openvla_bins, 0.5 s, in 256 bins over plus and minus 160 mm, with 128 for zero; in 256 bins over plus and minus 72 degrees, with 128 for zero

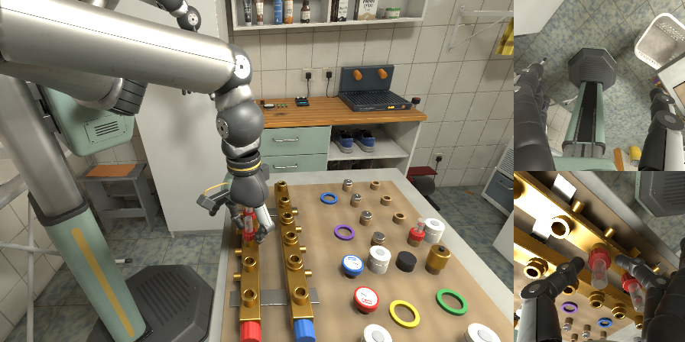R -16 121 539, 5 85 52, -69 -35 63, 38, tips 0 -28 144, 23 96 135, 0 27 146, -23 97 134. L -208 -288 960, 4 85 52, 71 34 -61, 126, tips 0 76 145, 23 -74 147, 0 -74 147, -23 -74 147. Base. Camera 482, -4 -85 -52

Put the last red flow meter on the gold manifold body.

128 115 120 128 128 128 78 128 128 128 128 131 126 128 128 128 128 129 127 128 128 128 128 128 128 255 128 128 128 128 128 128 128 128 128 128 128 128 128 128 128
